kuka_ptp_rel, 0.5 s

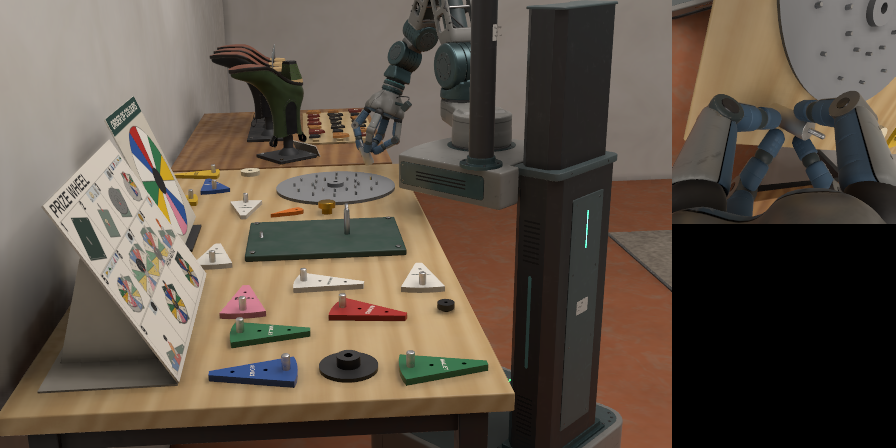R joints 37 -16 15 142 -27 22 -38, 465 -49 62, 13 40 -91, 87 40 30, 26, tips 0 -18 153, 28 0 157, 0 27 157, -12 0 151. Torso joints 587. Base. Camera -1088 1562 552, 69 -66 -30, -69 -72 -3

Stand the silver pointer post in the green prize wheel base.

PTP_REL {A1 8.33, A2 3.30, A3 16.13, A4 -5.41, A5 -14.02, A6 -0.57, A7 -12.54}
GRIP(11.2)
